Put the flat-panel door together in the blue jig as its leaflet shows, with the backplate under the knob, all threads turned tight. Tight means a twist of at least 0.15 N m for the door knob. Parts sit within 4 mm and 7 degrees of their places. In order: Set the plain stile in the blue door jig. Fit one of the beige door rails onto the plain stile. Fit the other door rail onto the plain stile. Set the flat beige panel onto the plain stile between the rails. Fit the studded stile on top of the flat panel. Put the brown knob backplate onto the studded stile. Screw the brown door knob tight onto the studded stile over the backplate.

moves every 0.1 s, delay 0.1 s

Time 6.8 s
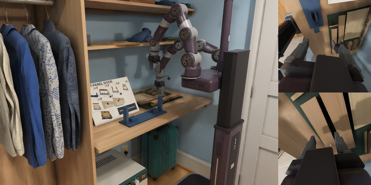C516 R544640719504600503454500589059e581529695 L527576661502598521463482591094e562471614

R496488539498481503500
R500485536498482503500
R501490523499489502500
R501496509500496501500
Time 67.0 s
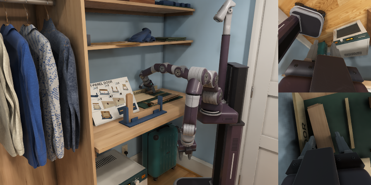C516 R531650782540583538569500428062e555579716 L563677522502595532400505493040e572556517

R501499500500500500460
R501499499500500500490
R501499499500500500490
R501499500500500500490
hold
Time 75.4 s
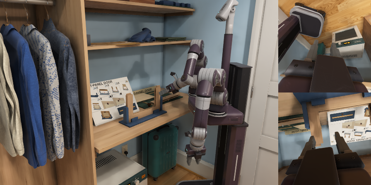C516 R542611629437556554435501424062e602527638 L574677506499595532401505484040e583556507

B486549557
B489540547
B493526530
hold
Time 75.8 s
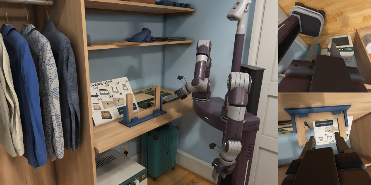C516 R548611596430555545447501415062e604527615 L598678479494594533405505469040e607556482

hold
hold
hold
hold
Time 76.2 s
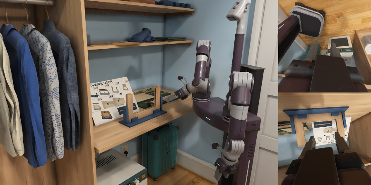C516 R547611596429556544448501415062e605527612 L599677479494595532405505468040e610556479

hold
hold
hold
hold
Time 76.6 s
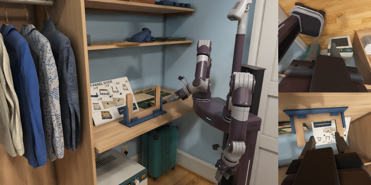C516 R547611595429555544448501415062e605527611 L599677478494594532405505468040e610556479

hold
R488496515507497497532e496494502 Le500500501
R475492531513494494500
R470491539516494492500
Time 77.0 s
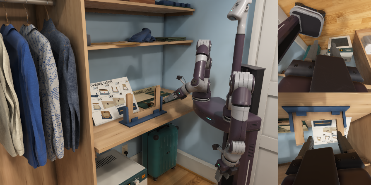C516 R544610599430555545450508414089e604526612 L599677478494594532405505468040e610557479

R472491539517494492500
R474490537517494493500
R475490536517493493500
R477490537517493492500
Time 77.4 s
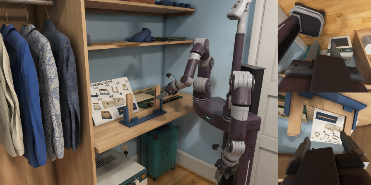C516 R532607615432552552461534415094e602524617 L599677478494594532405505468040e610557479

R478490537517494492500
R479489535517494493500
R480489534517494493500
R482489533516494492500
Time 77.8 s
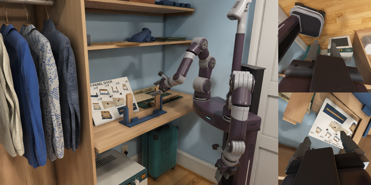C516 R522602629433547558474558423094e599523620 L599677478494594532405505468040e611557479

R483490532517493492500
R483489532517493492500
R484490531517494492500
R486490529517494492500
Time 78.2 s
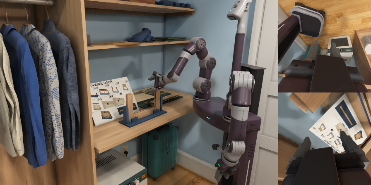C516 R515598643433541562489577437094e596523622 L599677478494594532405505468040e611557479

R487490528516494492500
R487490528516494492500
R488490527517494492500
R489490526517494492500
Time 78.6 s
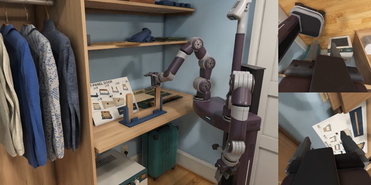C516 R509595654432534565504590457094e593523624 L599677478494594532405505468040e611557479

R490491525517494492500
R491492524516494492500
R492492524516494491500
R492492523517494491500
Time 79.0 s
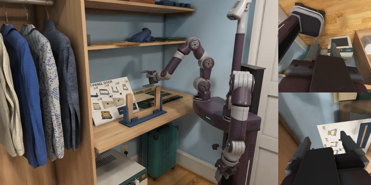C516 R504591664430527566519596480094e590523627 L599677478494594532405505468040e611557479

R492493522517494491500
R493494521516494491500
R494495521516495491500
R494495520516495491500
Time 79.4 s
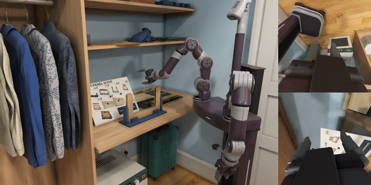C516 R501588673428521566533594506094e588524630 L599677478494595532405505468040e611557479

R494495519516494491500
R495496518516494491500
R496497518515495491500
R497498517515495491500
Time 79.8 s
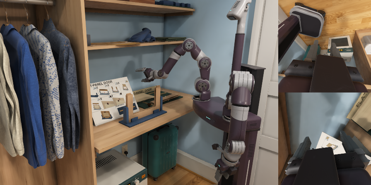C516 R498587681425516564544584530094e585525633 L599677478494595532405505468040e610557479

R497499516515495491500
R499499510509497494500
R500499504503499498500
R501499500
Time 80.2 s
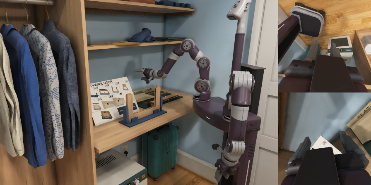C516 R497586686423514563551573546094e584526637 L599677479494595532405505468040e610557479

hold
hold
hold
R499500507506498496500e503506502
R498500513513495492500
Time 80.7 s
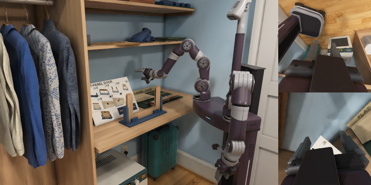C516 R497586686423513563551573546094e584526637 L599677478494595532405505468040e610557479

R498501516515494490500
R498501515515494491500
R499504514515494490500
R499505513515494490500
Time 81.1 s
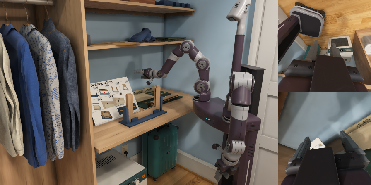C516 R495587692420511559555555563094e583529640 L599677479494595532405505468040e611557480

R500505513515494490500
R500507512515494490500
R501508512515494490500
R501509512515494490500
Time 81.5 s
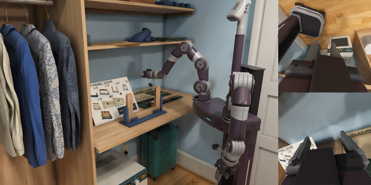C516 R495590697417511554555530578094e582530644 L599677479494595532405505468040e611557480

R502510512515494490500
R502511511514494490500
R503512510514493490500
R504512510514493490500
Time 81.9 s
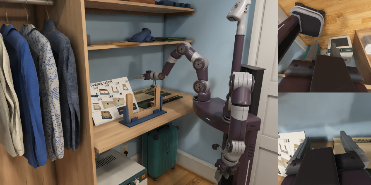C516 R495594702414513549550503586094e580533649 L599677479494595532405505468040e611557480

R504513510514493490500
R504514510514493490500
R505516510514493490500
R506517509514492490500
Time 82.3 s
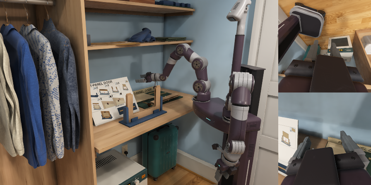C516 R496600706411516543539478589094e579535655 L599677479494595532405505468040e611557480

R507518509514492489500
R507518509514492490500
R508519508514492490500
R509519508514492490500
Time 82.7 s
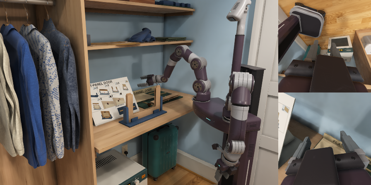C516 R498608710409522537524454586094e579539661 L599677479494595532405505468040e611557480

R509520508514491490500
R510520508514491491500
R511521508513491491500
R511522508513491491500
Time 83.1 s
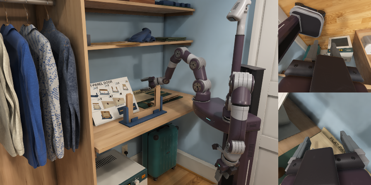C516 R502617713409528530505435576094e579543667 L599677479494595532405505468040e611557480

R511522507514491491500
R512522507514491491500
R513523507514490491500
R514523507514490491500
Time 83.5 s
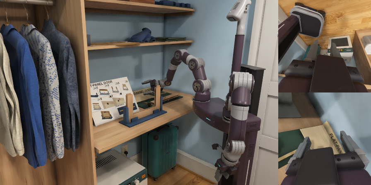C516 R506626716409535524486421560094e580548673 L599677479494595532405505468040e611557480

R514523508514490491500
R513521507513491493500
R509513504508494496500
R504504501502498498500
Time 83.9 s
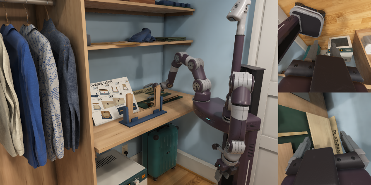C516 R512636719411542519468414540094e582553678 L599677479494595532405505468040e611557480

hold
hold
hold
hold
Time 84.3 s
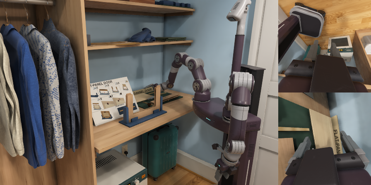C516 R513637719411543518466414537094e582553679 L599677479494595532405505468040e611557480

hold
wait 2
R496504504502500501500
R491509509503500502500
R489509511502500502500
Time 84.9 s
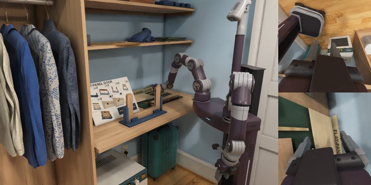C516 R511639721411542519466413536094e581554679 L599677479494595532405505468040e611557480

R490506511501500502500
R492502510
R493500509
R495500506
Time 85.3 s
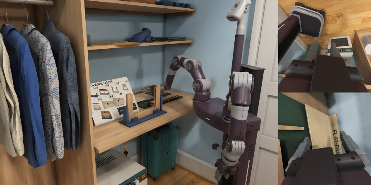C516 R507641725410540519468412535094e579560682 L599677479494595532405505468040e611557480

R498501503501501500500
R499502502
R498502503501500501500
R497501504
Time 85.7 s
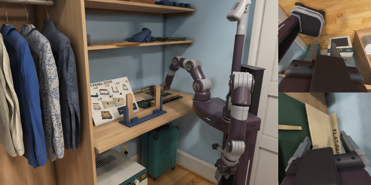C516 R506642727410540520468412534094e578561683 L599677479494595532405505468040e611557480

R496499505502500502500
R495499505506500505500
R496498505509500509500
R498499503507500507500
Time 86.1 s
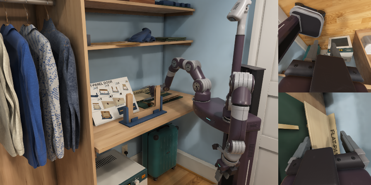C516 R504642728408534521473408529094e577564684 L599677479494595532405505468040e611557480

hold
hold
hold
R500500500500500500460
R500500500500500500460
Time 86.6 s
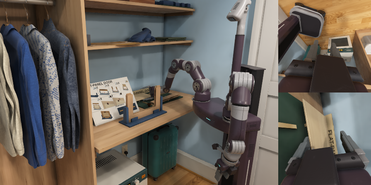C516 R504642729407529523477406525094e577567685 L599677479494595532405505468040e611557480

R500499500500500500460
R500498500500500501460
R499499501500500501460
R499500501500500500480
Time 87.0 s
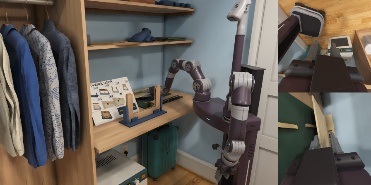C516 R504642729407529523477406525021e577566685 L599677479494595532405505468040e611557480

hold
hold
R499500501500500500500
hold
hold
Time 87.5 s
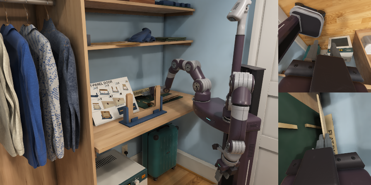C516 R504642729407529523477406525006e577566685 L599677479494595532405505468040e611557480

R504488497
R509476493499501500500
R515464495498503502500
R520458500495505503500
